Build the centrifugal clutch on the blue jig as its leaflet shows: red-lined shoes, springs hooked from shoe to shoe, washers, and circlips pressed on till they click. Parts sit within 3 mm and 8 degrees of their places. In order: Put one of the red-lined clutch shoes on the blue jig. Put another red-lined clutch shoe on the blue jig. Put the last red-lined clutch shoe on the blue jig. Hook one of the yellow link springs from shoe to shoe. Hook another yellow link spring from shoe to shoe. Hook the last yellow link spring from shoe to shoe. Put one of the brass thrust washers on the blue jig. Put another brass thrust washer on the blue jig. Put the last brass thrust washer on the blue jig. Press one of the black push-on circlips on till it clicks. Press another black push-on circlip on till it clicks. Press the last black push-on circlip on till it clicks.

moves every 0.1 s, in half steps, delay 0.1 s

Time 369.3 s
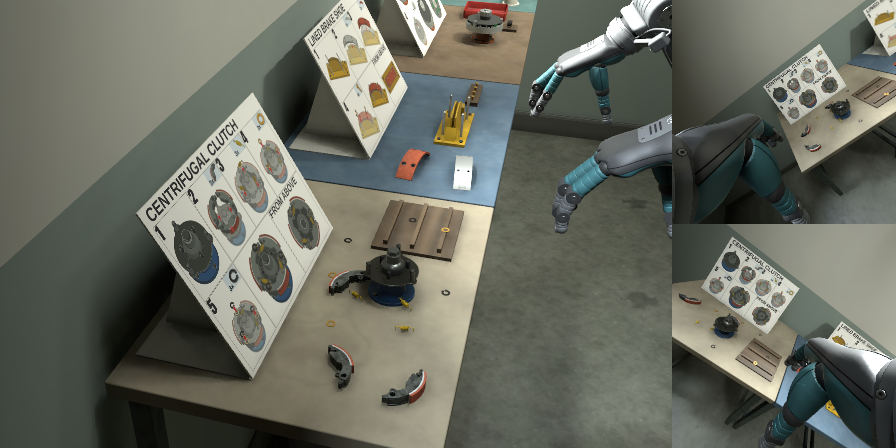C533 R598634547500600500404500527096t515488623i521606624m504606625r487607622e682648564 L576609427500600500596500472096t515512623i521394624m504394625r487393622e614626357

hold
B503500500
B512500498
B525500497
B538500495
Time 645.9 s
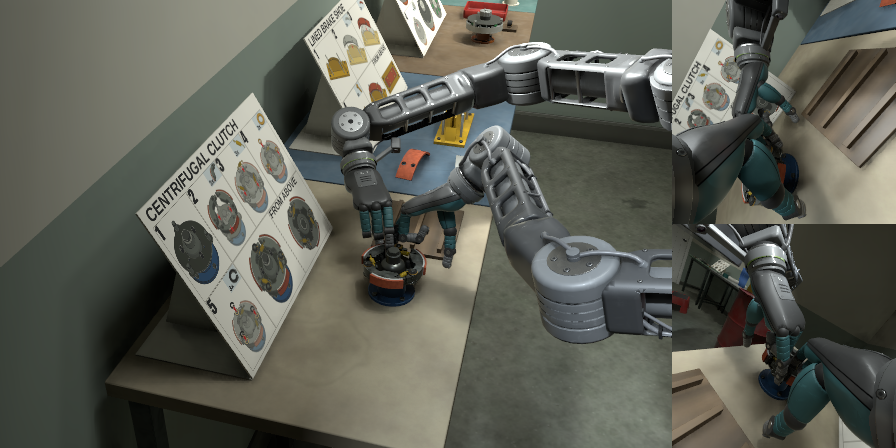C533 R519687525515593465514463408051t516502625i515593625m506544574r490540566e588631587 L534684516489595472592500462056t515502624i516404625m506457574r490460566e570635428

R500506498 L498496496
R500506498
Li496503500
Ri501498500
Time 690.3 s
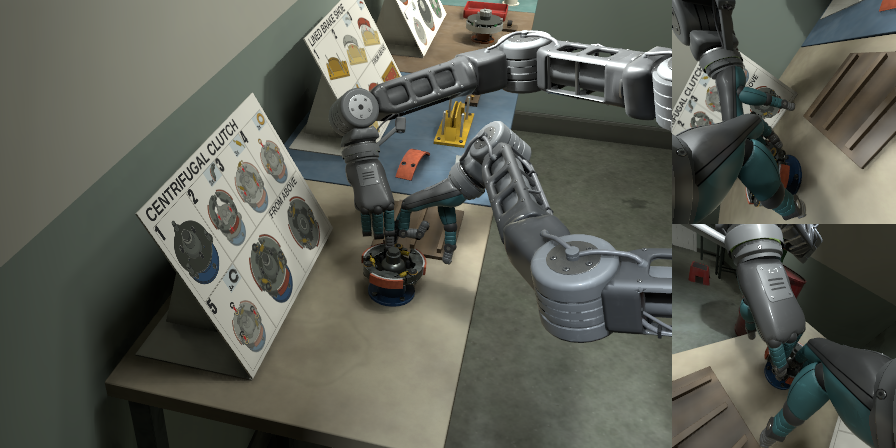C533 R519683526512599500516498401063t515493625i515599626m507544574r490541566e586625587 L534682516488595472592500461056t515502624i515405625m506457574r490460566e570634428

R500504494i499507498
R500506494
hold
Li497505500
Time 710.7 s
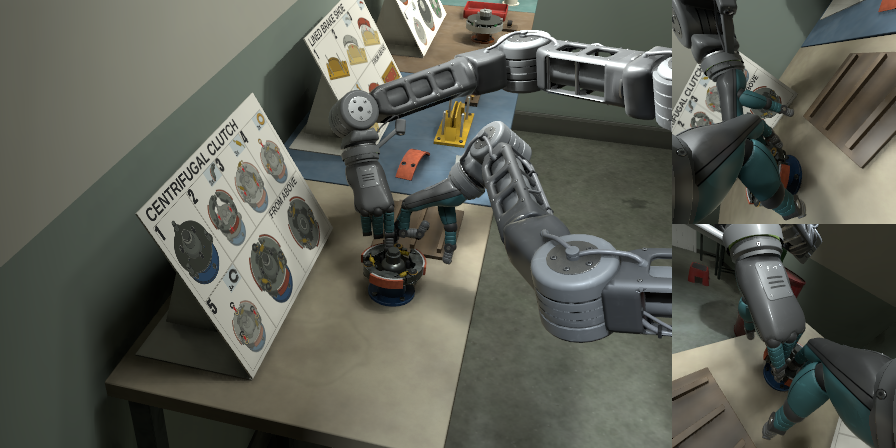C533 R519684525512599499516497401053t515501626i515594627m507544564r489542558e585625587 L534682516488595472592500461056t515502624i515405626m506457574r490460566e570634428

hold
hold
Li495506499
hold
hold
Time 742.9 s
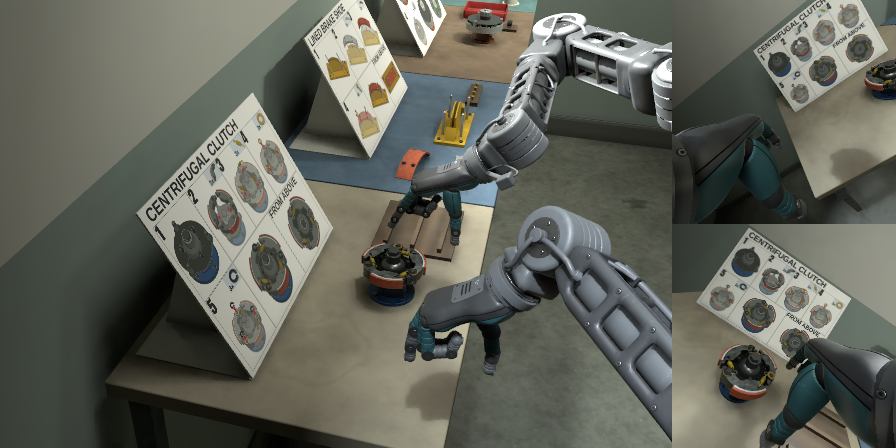C533 R535675520484599498404485525065t515492624i515601625m507543574r490540566e605621598 L533658424500600500597500477056t515502624i515405626m506456574r490460566e593619334

R497506470498496492500
R493510462e456508481
R493516462
R495520474
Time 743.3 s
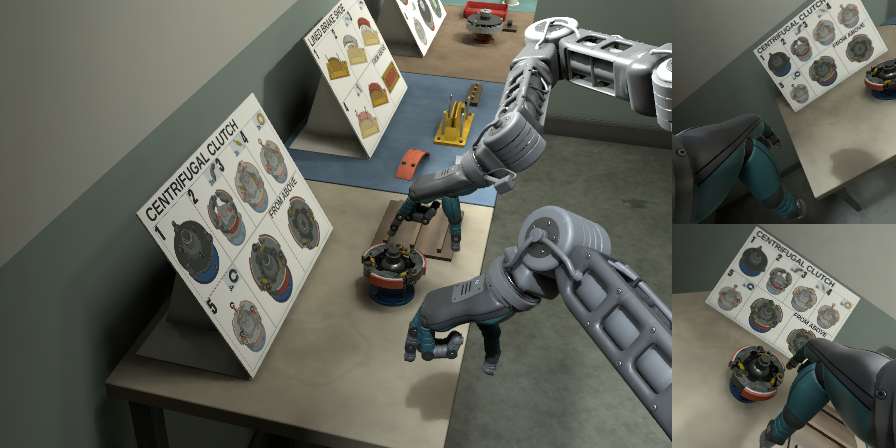C533 R535676515488599497403489523065t515492624i515601625m507543574r490540566e599622595 L533658424500600500597500477056t515502624i515405626m506456574r490460566e593619334

R498522484
R500520492
R500520496
R500518500
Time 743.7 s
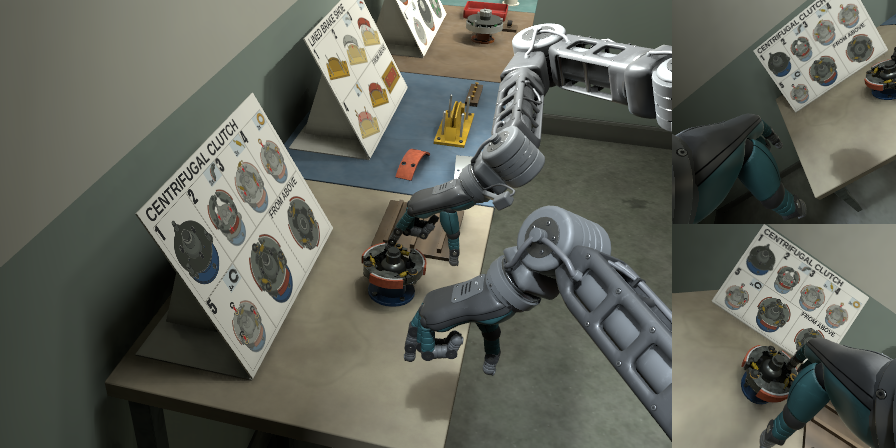C533 R534680511488599498403489523065t515492624i515601625m507543574r490540566e595625593 L533658424500600500597500477056t515502624i515405626m506456574r490460566e593619334

R500518500
R500514500
R500510500
hold
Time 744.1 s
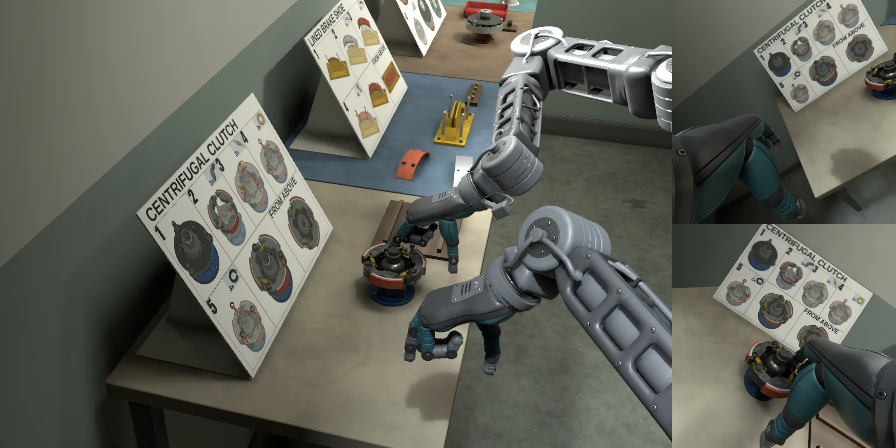C533 R534684511488599498403489523065t515492624i515601625m507543574r490540566e594626592 L533658424500600500597500477056t515502624i515405626m506456574r490460566e593619334

hold
R500500500
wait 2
R500502500
R500504500
R500504500
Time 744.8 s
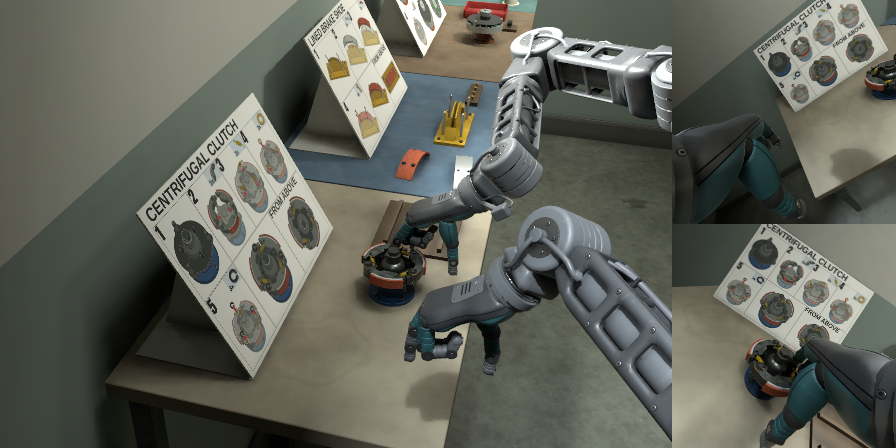C533 R534685511488599497403489523065t515492624i515601625m507543574r490540566e594627592 L533658424500600500597500477056t515502624i515405626m506456574r490460566e593619334

R500504500
R500504500
R500504500
hold
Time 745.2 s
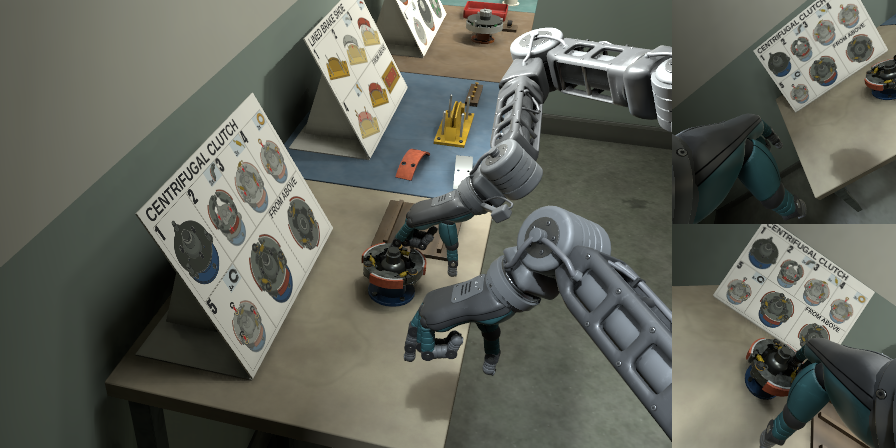C533 R534685511488599498403488523065t515492624i515602625m507543574r490540566e594627592 L533658424500600500597500477056t515502624i515405626m506456574r490460566e593619334

hold
hold
Ri500499500
hold
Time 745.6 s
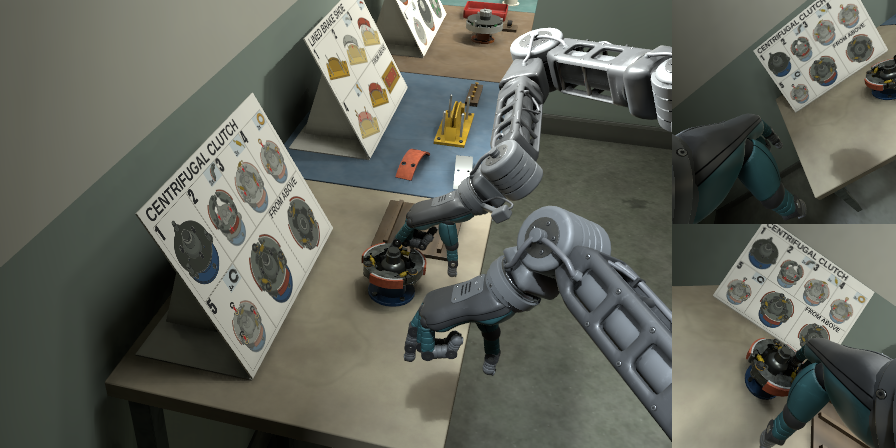C533 R534685511487599498403488523065t515492624i515602625m507543574r490540566e594627592 L533658424500600500597500477056t515502624i515405626m506457574r490460566e593619334

hold
hold
hold
R500498500494500492500
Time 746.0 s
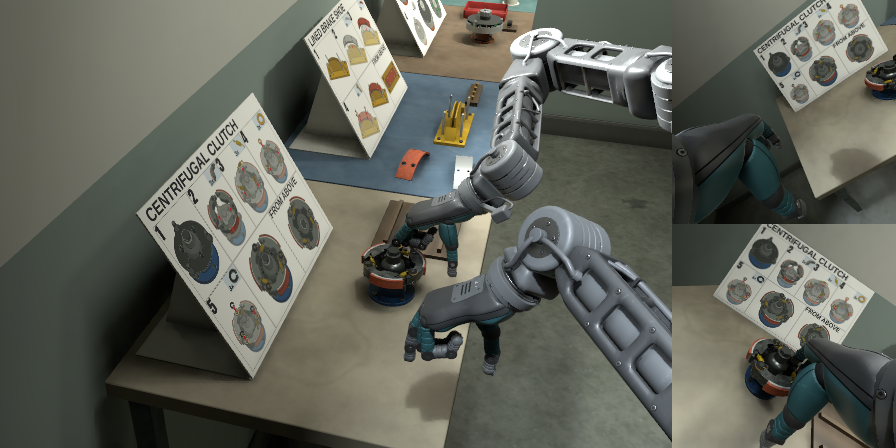C533 R534685511487599498403488523065t515492624i515602625m507543574r490540566e594627592 L533658424500600500597500477056t515502624i515405626m506456574r490460566e593619334

R498494500492500486500i500498500
R498492502492500482500i500496501
R498492502493500480500i500495501
R498494500494500484500i500494502
